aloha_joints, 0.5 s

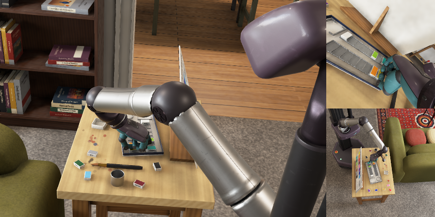R joints -26 54 -17 63 -17 85 128, 606 62 9, 2 -1 -100, -34 -94 0, 0, tips 17 39 102, 19 59 102, 7 44 70, -10 40 63, -21 40 56. Torso joints 546. Base. Camera -326 554 818, 72 -45 -52, -48 -87 9
[-0.456, 0.949, -0.298, 1.103, -0.303, 1.478, 2.242, 0.00, 0.017, 0.039, 0.102, 0.019, 0.059, 0.102, 0.007, 0.044, 0.070, -0.010, 0.040, 0.063, -0.021, 0.040, 0.056, 0.546, 0.000, 0.000, 0.000]

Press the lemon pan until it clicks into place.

[-0.454, 0.933, -0.297, 1.089, -0.297, 1.508, 2.217, 0.07, 0.018, 0.033, 0.106, 0.018, 0.063, 0.108, 0.007, 0.044, 0.075, -0.010, 0.040, 0.066, -0.021, 0.039, 0.059, 0.545, 0.000, 0.000, 0.000]
